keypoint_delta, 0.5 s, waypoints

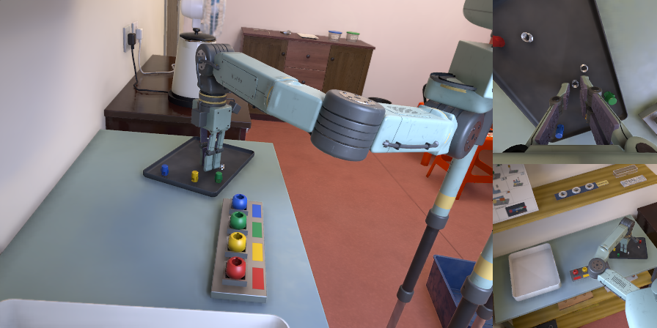R -49 411 842, 0 100 0, 70 0 -72, 18. Camera 440, 5 44 90, 99 -11 0

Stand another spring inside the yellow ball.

R501490498506499495494499507
